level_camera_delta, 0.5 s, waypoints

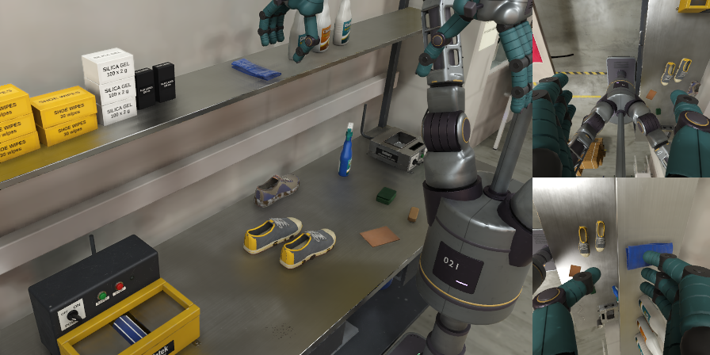R 89 538 1690, -21 96 19, -70 -28 66, 84, tips 0 -58 232, 37 55 235, 0 55 235, -37 55 235. L 476 415 1113, 1 100 0, -73 0 68, 202, tips 0 120 232, 37 -117 234, 0 -117 234, -37 -117 234. Camera 1373, 2 53 85, 100 -5 0

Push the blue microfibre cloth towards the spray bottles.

R529490471501500501501t500499500i500500500m500500500 L501500500500500500500
